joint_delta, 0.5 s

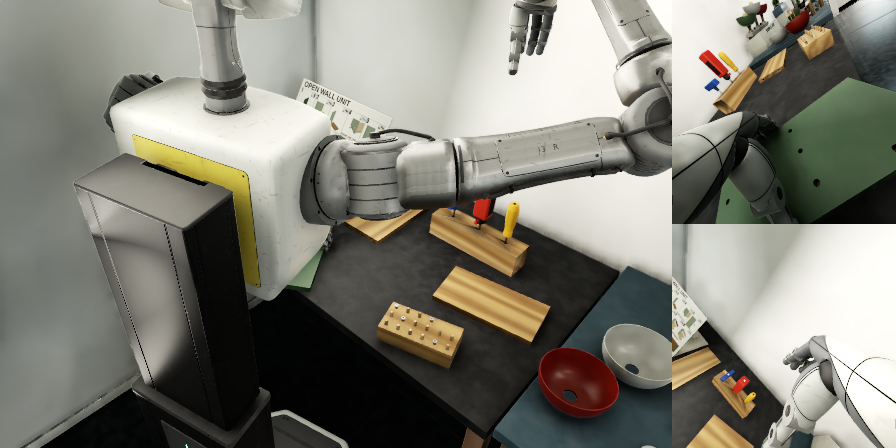R joints 73 79 -25 105 -97 101 -140, 541 -311 1376, 0 0 -100, 100 0 0, 104, tips 9 -10 133, 25 112 135, 7 113 135, -11 113 131. L joints 52 55 -109 102 11 -6 44, 471 165 756, 0 -2 -100, -30 95 -2, 104, tips 7 27 125, 25 -128 125, 6 -128 126, -12 -127 122. Torso joints 822. Base. Camera -492 -500 1736, 69 39 -61, 50 -87 0

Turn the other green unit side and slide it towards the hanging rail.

R501499500499500500500500 L627465331411499702440500t496498501i500504502m500504501r501504502 B500500500
